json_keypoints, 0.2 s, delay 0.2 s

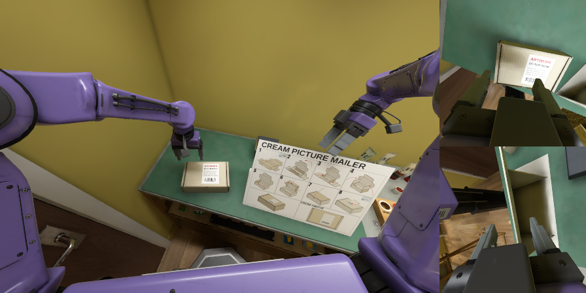R 402 -391 1144, -30 49 -82, 80 -33 -50, 63. L 492 82 1031, 0 0 -100, -8 -100 0, 80. Base. Head -5 50. Camera 127 -7 1517, 64 -6 -77, -9 -100 0
{"right": {"points": [438.4, -449.9, 1242.2, 369.0, -377.0, 1164.9, 435.4, -404.5, 1123.7]}, "left": {"points": [492.2, 82.0, 1150.9, 487.5, 31.6, 1031.1, 495.9, 131.5, 1030.7]}, "base": [0.0, 0.0, 0.000], "head": [-0.087, 0.873]}

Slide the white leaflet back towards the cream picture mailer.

{"right": {"points": [449.7, -478.5, 1302.2, 376.1, -403.9, 1227.5, 450.9, -434.8, 1181.1]}, "left": {"points": [492.0, 82.1, 1150.8, 487.3, 31.7, 1031.0, 495.7, 131.6, 1030.6]}}
